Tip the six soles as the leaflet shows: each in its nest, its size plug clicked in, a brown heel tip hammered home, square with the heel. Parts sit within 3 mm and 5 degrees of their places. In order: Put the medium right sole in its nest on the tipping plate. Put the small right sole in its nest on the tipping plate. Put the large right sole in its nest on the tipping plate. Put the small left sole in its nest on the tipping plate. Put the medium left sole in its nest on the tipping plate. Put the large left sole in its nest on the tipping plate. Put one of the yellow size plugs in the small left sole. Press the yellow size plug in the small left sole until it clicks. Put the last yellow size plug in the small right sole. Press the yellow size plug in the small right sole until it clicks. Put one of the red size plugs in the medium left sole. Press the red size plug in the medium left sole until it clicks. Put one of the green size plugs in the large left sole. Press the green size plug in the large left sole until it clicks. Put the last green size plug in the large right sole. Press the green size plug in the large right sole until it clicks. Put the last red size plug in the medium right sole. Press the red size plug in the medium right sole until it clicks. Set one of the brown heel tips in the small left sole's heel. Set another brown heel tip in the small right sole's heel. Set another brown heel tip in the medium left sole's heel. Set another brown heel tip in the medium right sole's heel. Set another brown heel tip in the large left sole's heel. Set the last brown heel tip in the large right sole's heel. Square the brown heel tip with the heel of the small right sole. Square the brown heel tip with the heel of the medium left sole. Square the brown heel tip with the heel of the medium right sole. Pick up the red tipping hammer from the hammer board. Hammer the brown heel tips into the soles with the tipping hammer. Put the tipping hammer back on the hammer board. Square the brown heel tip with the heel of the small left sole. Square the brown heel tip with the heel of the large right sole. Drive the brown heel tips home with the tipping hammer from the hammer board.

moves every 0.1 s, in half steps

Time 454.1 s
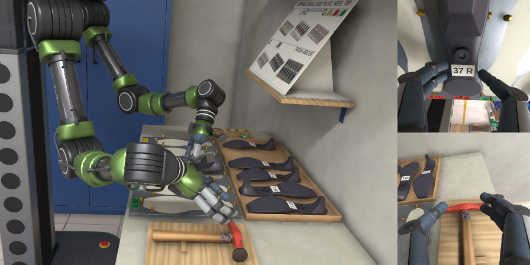C519 R527592424582557508508503400057t500463646i512536647m488536647e432589466 L505607510477597499503500400051t500533645i512467646m488464646e448575574

L498528498502502504500
L498528502
L498520502
hold
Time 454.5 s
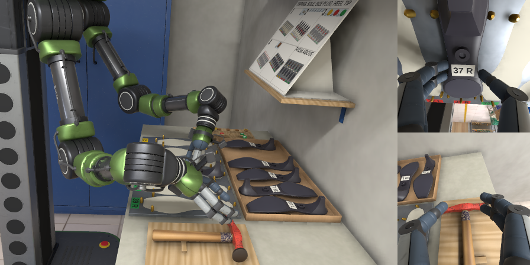C519 R527592424582557508508503400057t500463646i512536647m488536647e432589466 L505612509475597501502502400051t500533645i512467646m488464646e448574573

hold
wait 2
Lt500493499i500505499m500508499
Lt500501500i500501500m500501500
L498484502t500501500i500498500m500498500
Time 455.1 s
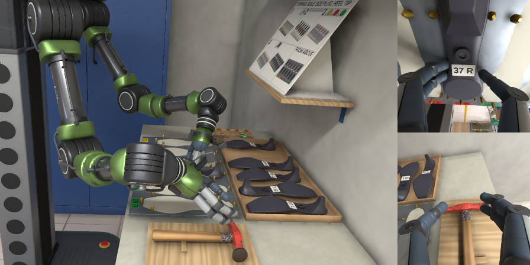C519 R527592424582557508508503400057t500463646i512536647m488536647e432589466 L506613509475597501502502400053t500535645i512467646m488464646e448574573

L498460502t500501500
L502434514500500496500
L511418534500500490500
L524428565502498482500t500501500i500499500m500502500
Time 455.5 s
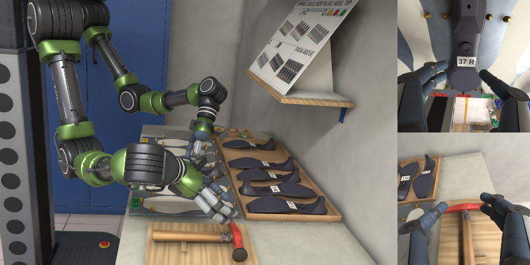C519 R527592424582557508508503400057t500463646i512536647m488536647e432589466 L506605511477597501502501400055t500536645i512465646m488462646e449574573

L540452595503498472500
L547478617503498466500m500501500
L553490629505496462500t500501501
L555496633505496460500i500499501
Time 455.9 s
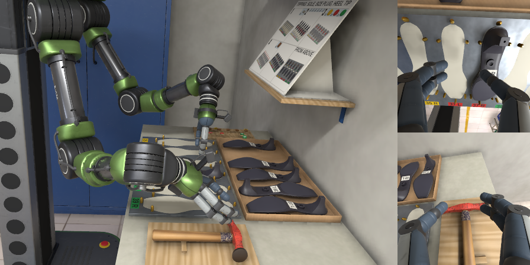C519 R527592424582557508508503400057t500463646i512536647m488536647e432589466 L514599527493600502504502400055t500537645i512465646m488464646e447578581

L555498635505496460500
L555498635505496460500
L555498635505496460500
L557498633505496458500
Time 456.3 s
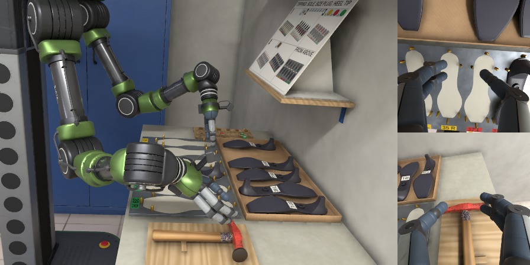C519 R527592424582557508508503400057t500463646i512536647m488536647e432589466 L524599549515599504507503400056t500537646i512464647m488464646e442584591

L557500633505496458500
L557500631505496460500
L559502629505496462500
L569506618505496466500
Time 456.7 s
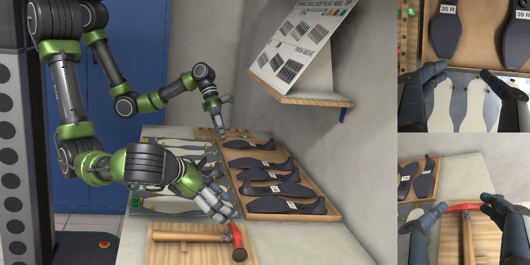C519 R527592424582557508508503400057t500463646i512536647m488536647e432589466 L535599572539592507510503401056t500537646i512464647m488464646e438588599

L584512598503498474500
L596518572
L607524547500498494500
L607530529500498502500
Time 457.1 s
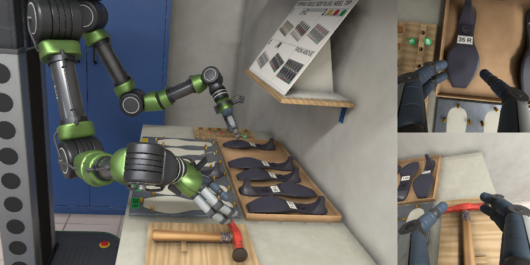C519 R527592424582557508508503400057t500463646i512536647m488536647e432589465 L551603584546588508511503401056t500537646i512464647m488464646e442586604

L604534518500500508500
L590536512500500512500
L572538508500500514500
L548532505500500514500
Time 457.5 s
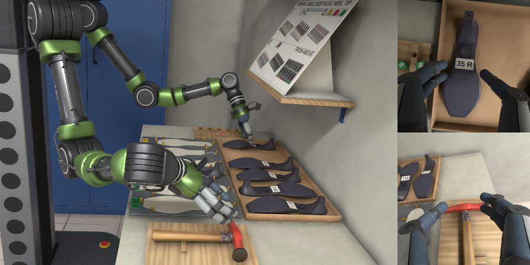C519 R527592424582557508508503400057t500463646i512536647m488536647e432589466 L564608585541591508511504401056t500537646i512464647m488464646e456577604

hold
hold
L500500500
hold
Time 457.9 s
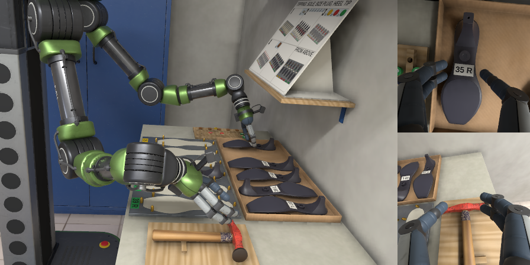C519 R527592424582557508508503400057t500463646i512536647m488536647e432589466 L568611586537593508510505401056t500537646i512464647m488464646e460573604

hold
L502506502498500504500
L506512502498500508500
L510518504498500510500
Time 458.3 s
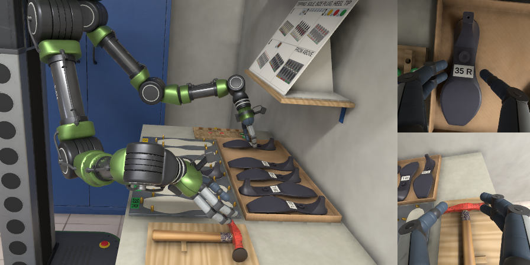C519 R527592424582557508508503400057t500463646i512536647m488536647e432589466 L568612586535593507510504401056t500537646i512464647m488464646e461572604

L510520504498500510500
L506514504500500508500
hold
L498500502500500502500
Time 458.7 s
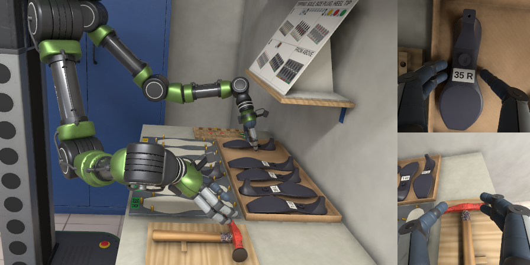C519 R527592424582557508508503400057t500463646i512536647m488536647e432589466 L570614586531595507510504401056t500537646i512464647m488464646e464569604

hold
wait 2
Lt500495500i500505500m500505501
hold
Lt500495500i500505500m500505500
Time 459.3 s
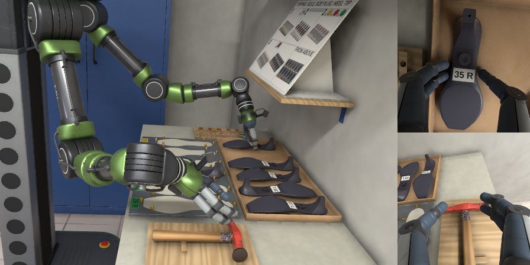C519 R527592424582557508508503400057t500463646i512536647m488536647e432589466 L569614586530595507510504401051t500534646i512467647m488466647e464569604

Lt500495500i500506500m500506500
Lt500495500i500506500m500506500
Lt500500499i500506500m500501500
Lt500501500i500506500
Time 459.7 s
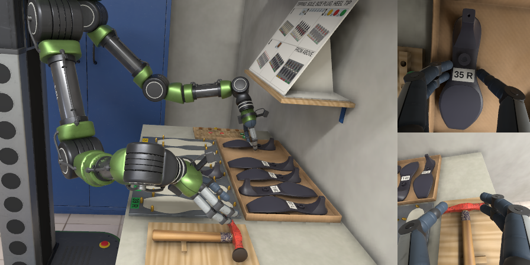C519 R527592424582557508508503400057t500463646i512536647m488536647e432589466 L569614586530595507510504401044t500532646i512473647m488467647e464569604

Li500506500
Lt500495499i500502499m500504499
Lt500489497i500504498m500507498
L498490502t500492498i500502499m500505499
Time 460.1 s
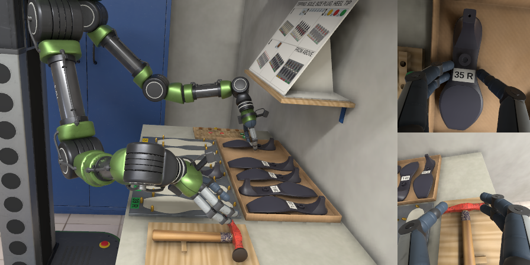C519 R527592424582557508508503400057t500463646i512536647m488536647e432589466 L569614586530595507510504401042t500531645i512475647m488468647e464569604

L498472502t500493499i500504499m500506499
L492458502t500493499i500504499m500508499
L484454502t500492499i500504499m500509499
L470456499t500491498i500505499m500510498
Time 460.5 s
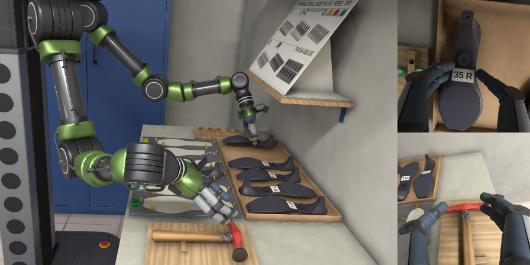C519 R527592424582557508508503400057t500463646i512536647m488536647e432589466 L568609586531595507510504401040t500530645i512476646m488468647e464569604

L456458497
L450450497t500490498i500506499m500512498
L452438497t500489497i500507498m500513497
L444436491t500488497i500508498
